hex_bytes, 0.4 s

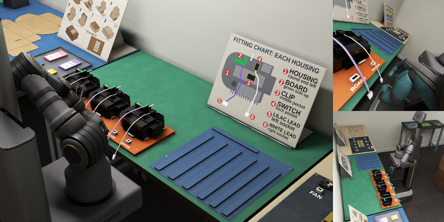R -242 1015 1419, 22 95 23, 75 -2 -66, 14, tips 14 20 91, 14 58 92, 5 36 62. Base. Camera 1079, -1 55 84, 100 1 0

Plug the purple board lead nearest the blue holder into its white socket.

76B7DB87E7F083088AD33800800800800800800800800800800800800
